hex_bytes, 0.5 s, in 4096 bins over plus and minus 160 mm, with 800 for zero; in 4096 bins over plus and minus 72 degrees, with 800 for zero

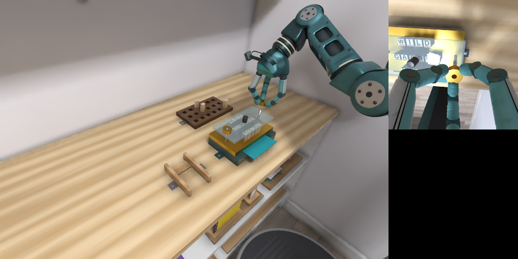R 235 328 569, -4 100 -3, 97 5 22, 22, tips 0 -17 152, 17 10 152, -18 10 152. Base. Camera 1261, 2 63 78, 100 -2 0

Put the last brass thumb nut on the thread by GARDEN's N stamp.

80C80D92F7F680184EF3A800800800800800800800800800800800800
